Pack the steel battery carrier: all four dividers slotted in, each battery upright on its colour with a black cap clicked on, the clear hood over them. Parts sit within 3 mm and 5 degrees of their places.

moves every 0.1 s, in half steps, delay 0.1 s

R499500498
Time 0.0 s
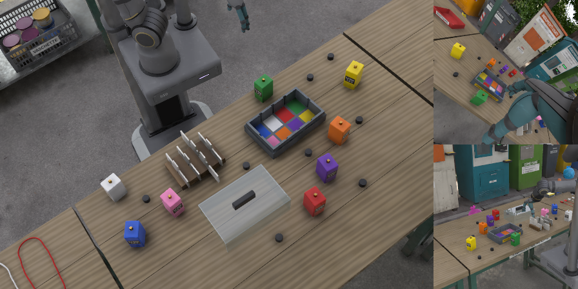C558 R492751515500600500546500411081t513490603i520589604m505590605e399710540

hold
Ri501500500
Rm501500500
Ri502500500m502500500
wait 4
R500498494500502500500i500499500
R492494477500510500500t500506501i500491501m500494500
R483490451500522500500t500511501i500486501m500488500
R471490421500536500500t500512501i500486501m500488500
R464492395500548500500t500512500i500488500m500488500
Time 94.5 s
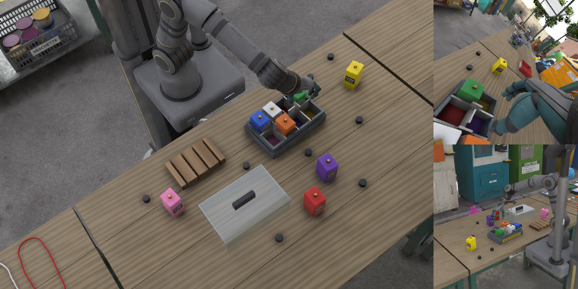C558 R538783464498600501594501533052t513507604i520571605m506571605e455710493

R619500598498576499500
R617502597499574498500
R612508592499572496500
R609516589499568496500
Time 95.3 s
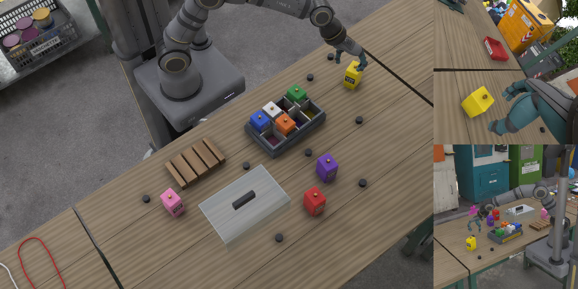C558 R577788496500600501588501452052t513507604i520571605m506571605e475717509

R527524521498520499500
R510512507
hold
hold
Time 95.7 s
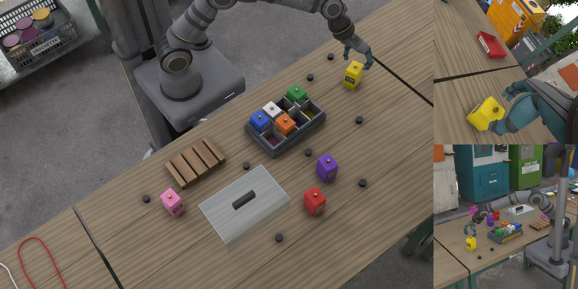C558 R582791500500600500581500442052t513507604i520571605m506571605e483724516

hold
R501514496
R501530496
R501542496
R499540498
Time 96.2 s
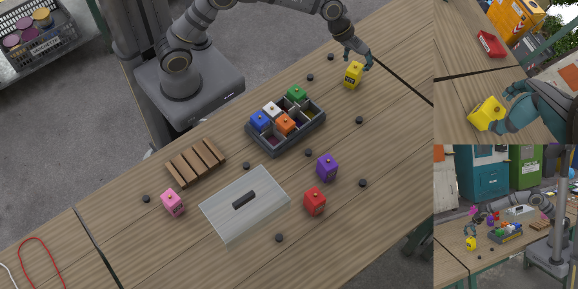C558 R582793500500600500581500442052t513507604i520571605m506571605e484725516

R499526498
hold
hold
hold
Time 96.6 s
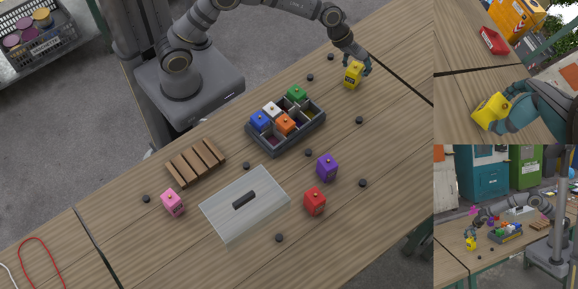C558 R582799499500600500581500442052t513507604i520571605m506571605e485726517

Rt500503500i500497500m500497500
Rt500505500i500495500m500495500
Rt500505500i500495500
Rt500505500i500495500m500495500
Rt500504500i500495500m500495500
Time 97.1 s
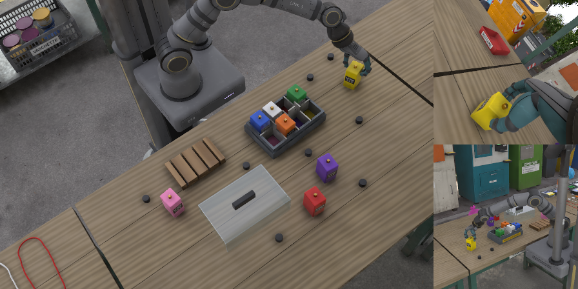C558 R582799499500600500581500442043t513511605i520567605m506567605e485726517

Rt500504500i500495500m500495500
Rt500504500i499500500m500495500
Rt500503500i500499500m500499500
Rt500508499i500497500m500498499
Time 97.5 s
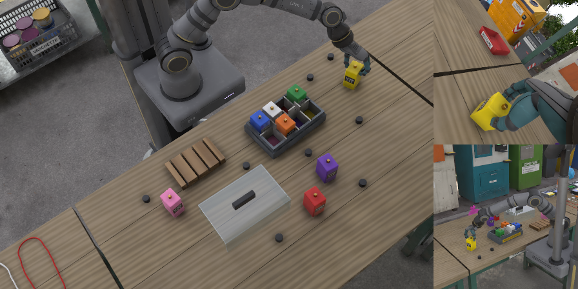C558 R582799499500600500581500442038t513513605i520563605m506563605e485726517

Rt501513498i500493499m500495498
R499496498t501513498
R495472494500496500500t501515497i499492498m499493498
R488444490500490500500
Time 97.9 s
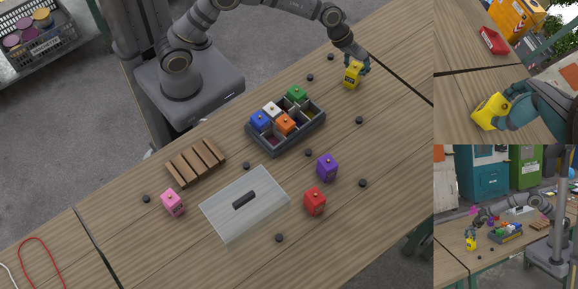C558 R582799499500600500581500442036t513515605i520563605m506563605e485726517

R475410478501476498500i499493499
R462392468501466498500
R454382459500458500500
R449382455500452500500
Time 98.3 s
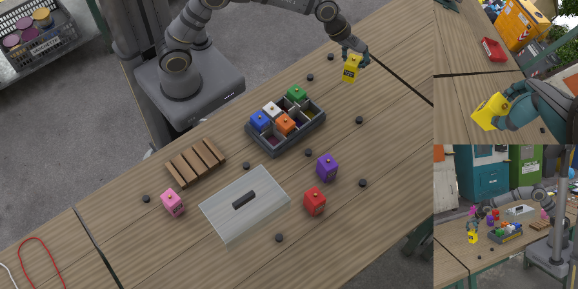C558 R578784496501600500589499454035t513515604i520563605m505563605e478720512

R439400446501442502500
R425420436501430502500
R413452426501420502500
R408476423500414500500
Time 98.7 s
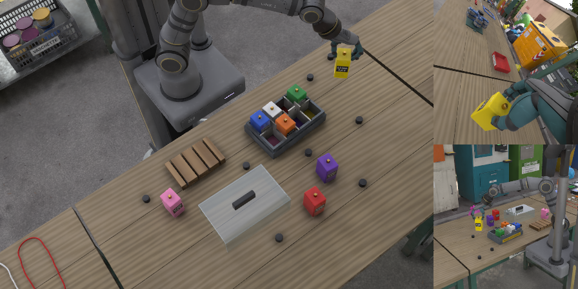C558 R566768486499600500599501489035t513515604i520563605m505563605e465712502

R407494420502412501500
R409504421502412499500
R419522428502422499500
R434546443502436499500
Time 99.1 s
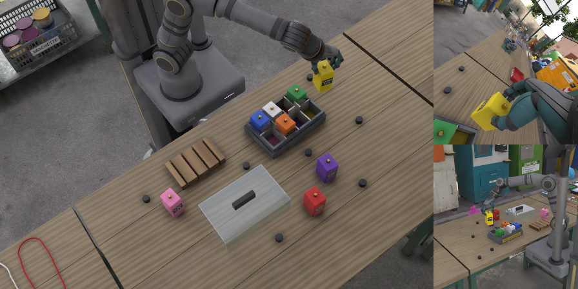C558 R552766474500600499594501535035t513515604i520563605m505563605e459710496

R458562465502460501500
R480564484501480502500
R493544494
hold
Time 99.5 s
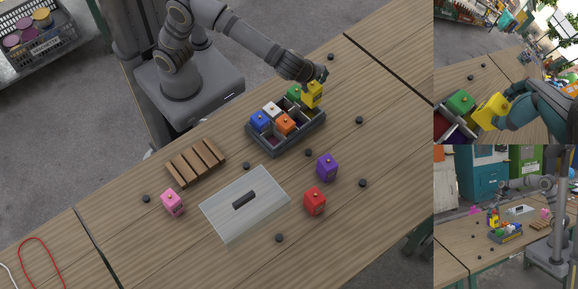C558 R544777467500600500579500561035t513515604i520563605m505563605e461712491

R499504498
hold
hold
Rt500513498i499492499m500493499
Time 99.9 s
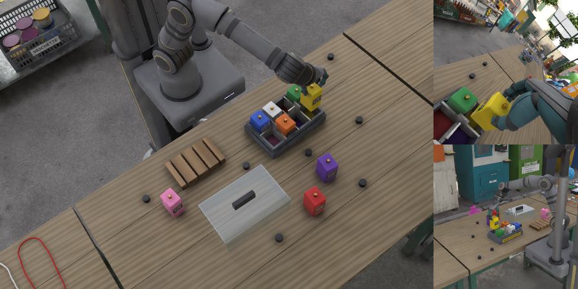C558 R544779467500600500579500561035t513515604i520563605m505563605e461713490

R498500499
R500514500
R500534500500498500500
R500552500
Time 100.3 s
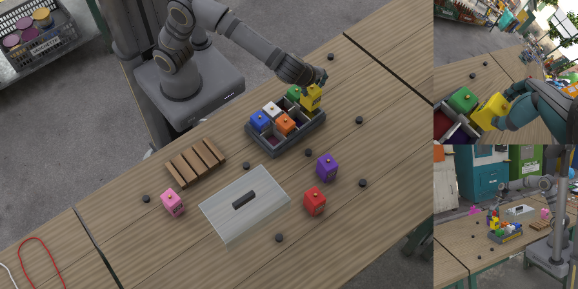C558 R544780467500600500579500561035t512515605i520562606m505562605e462713490

R501560498
R499564498
R499562498
R498552499e518510495
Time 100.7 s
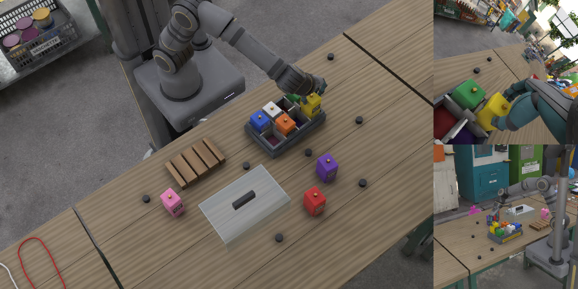C558 R544791467500600500578500562035t512515605i520562606m505562606e464714488

R498538499
R498520499
hold
hold
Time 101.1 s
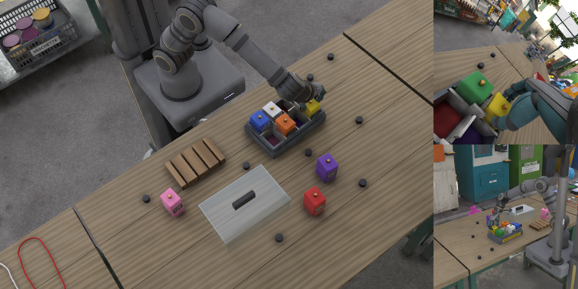C558 R544798467500600500579500562035t512514605i520562606m505562606e467716487

hold
R500500500t500507499i500496499m500497499
Rt500501500i500499500m500499500
Rt500499500i500501500m500501500
Rt500499500i500502500m500502500
Rt500499500i500503500m500503500
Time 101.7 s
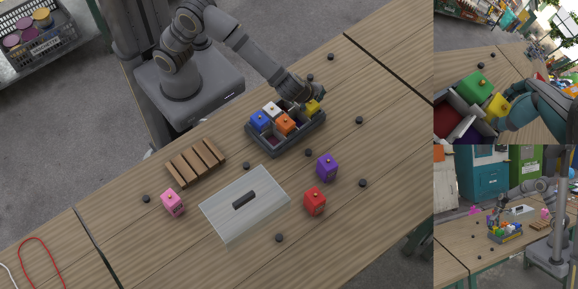C558 R544798467500600500579500562038t512512605i520563606m505563606e467716487

Rt500498500i500503500m500503500
Rt500492500i500509500m500508500
Rt500489500i500512500m500511500
Rt500492500
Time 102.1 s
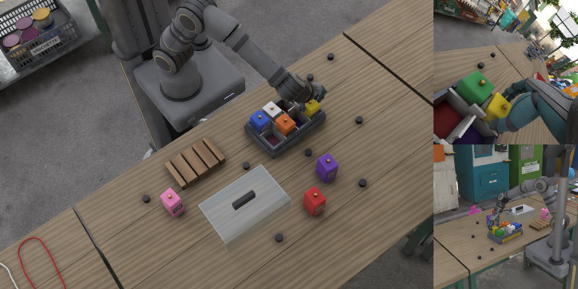C558 R544798467500600500579500562045t512510605i520567606m505567606e467716487

hold
Ri500501500
hold
R499484498
R499458498
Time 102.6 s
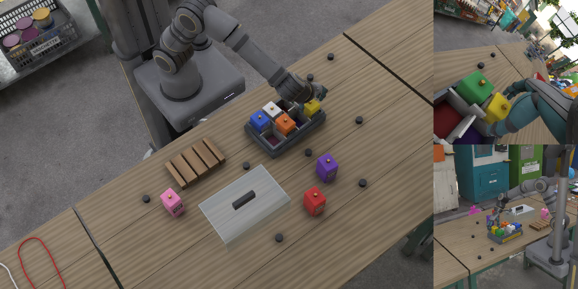C558 R544798467500600500579500562063t512502605i520577606m505576606e467716487

R497438482501510498500
R497434455501528498500
R495450419500552500500
R493470389500568500500
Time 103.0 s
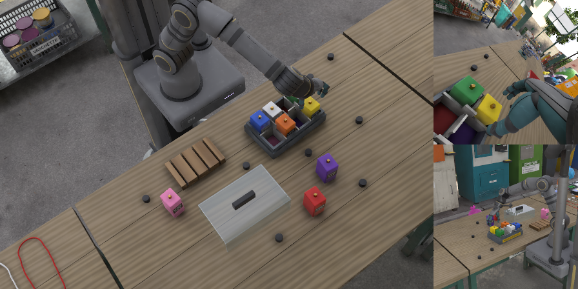C558 R544790464500600500582500557063t512501605i520577606m505576606e464714488

R491488374500580500500
R489496367500584500500
R491500368500584500500
R491500368498584499500
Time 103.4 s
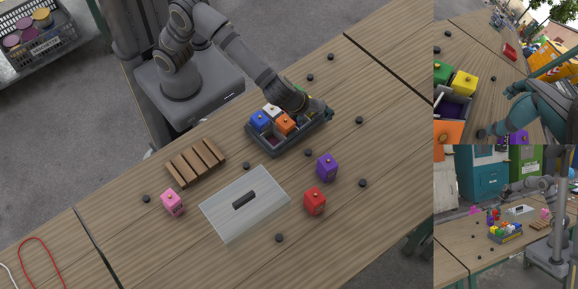C558 R542786441500600501600500509063t512501605i520577606m505576606e463714487

R491502368498584499500
R491502368498584499500
R491506368500584500500
R494510373500582500500
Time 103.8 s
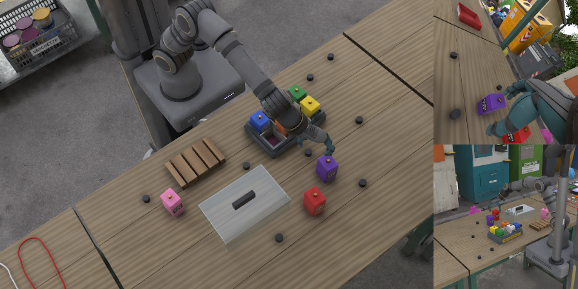C558 R541786418500600501591500459063t512501605i520577606m505576606e466717484

R494514379498578501500
R494516388498572501500
R494520408498560501500
R495524432498542499500
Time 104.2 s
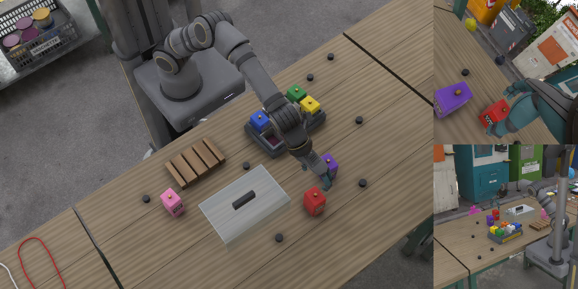C558 R539788399500600501567501426063t512501605i520577606m505576606e477725480

R497522460498526499500
hold
hold
hold
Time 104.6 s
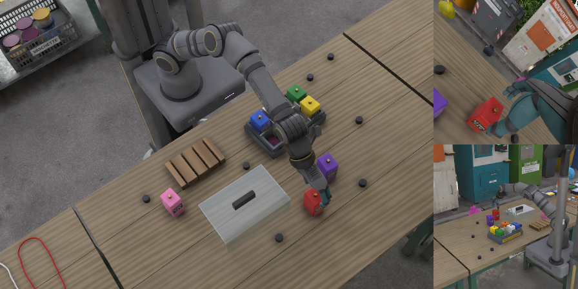C558 R539792390500600500550500413063t512501605i520577606m505576606e482731477

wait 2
R500514500500498500500
R500528500e508508500
R498538499e511512499
R498536499500498500500
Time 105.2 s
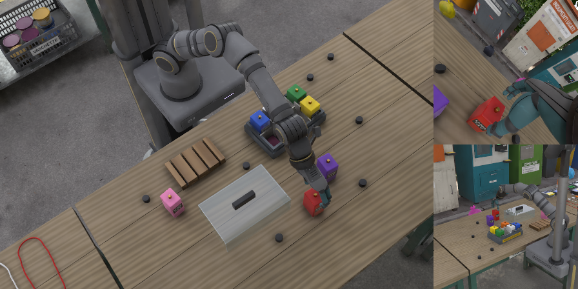C558 R539793390500600500551500414063t512501605i520577606m505576606e483732477

R498524499
hold
hold
hold
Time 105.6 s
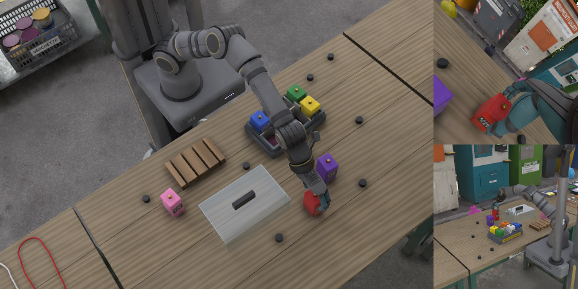C558 R539798390500600500551500414063t512501605i520577606m505576606e484733477

Rt501501500i500499500m500497500
Rt501504500i500497500m500495500
hold
Rt500504500i500497500m500495500
Rt500504500i500497500m500495500
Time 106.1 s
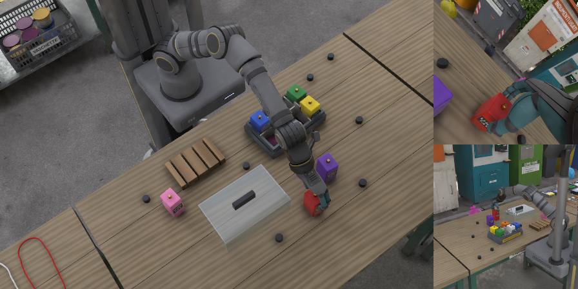C558 R539798390500600500551500414057t513504605i520574606m505572606e484733477

Rt500504500i500496500m500495500
Rm500500499
Rt500504500i500496500
Rt500499500i500496500m500501500
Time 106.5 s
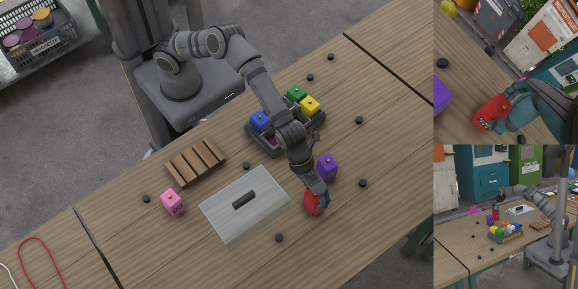C558 R539798390500600500551500414049t513508605i520570606m505569605e484733477

Ri500496500
Rt500503500i500500499m500499500
Rt500509499i500498499m500496499
Rt501514499i500495500m500494499
Rt501513499i499493500m500494499
R498494499t501514499i499491500m500492499
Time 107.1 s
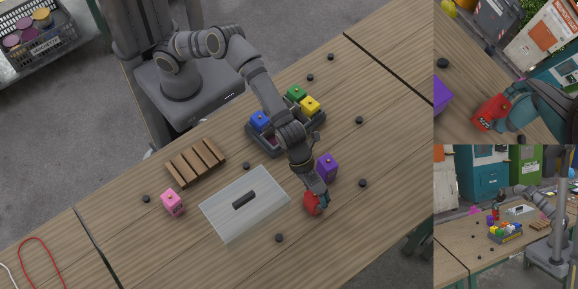C558 R539798390500600500551500414046t513510605i520568605m505568605e484733477

R499472502i499491499
R498442508
R497408518t501515498i500492499
R495386525
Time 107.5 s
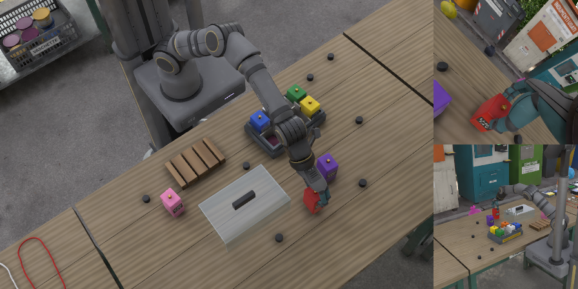C558 R539793391500600500551500414045t513509605i520567605m505567605e483732477

R493376531500498500500
R491374537
R488382553
R484396575500498500500
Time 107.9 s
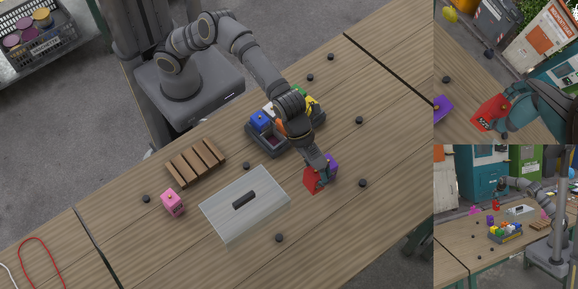C558 R538772397500600500552500415045t513510605i520567605m505567605e479725482

R479428604500496500500
R475460626502494501500
R472484642502494501500
R471496646501494502500
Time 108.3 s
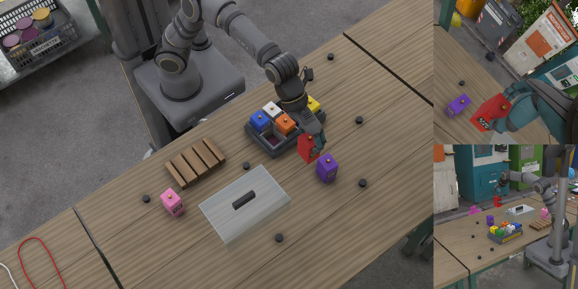C558 R535760415501600500554499416045t513510605i520567605m505567605e469715494

R471500648501492502500
R473502648502492501500
R473500648502492501500
R473500648500494500500
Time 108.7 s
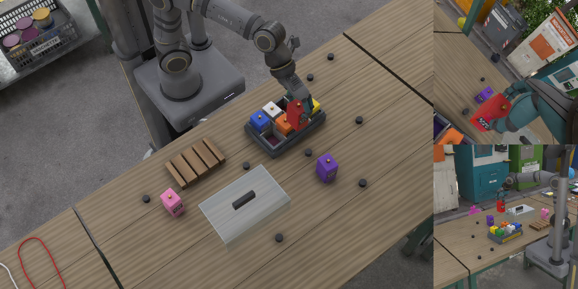C558 R530760441500600500557500418045t513510605i520567605m505567605e447708501

R474506644499494502500e416506475
R475520634500494500500
R481552599
R489580559
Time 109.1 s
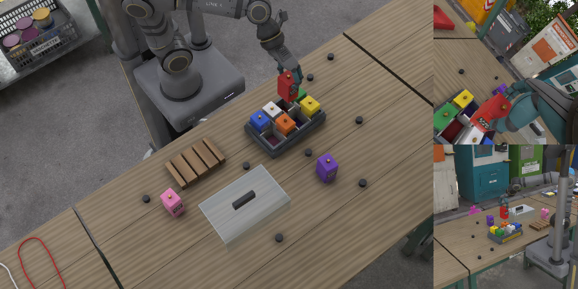C558 R526761463500600500560499420045t513510605i520567605m505567605e430708496

R495588525
R498574508
R498544499
hold
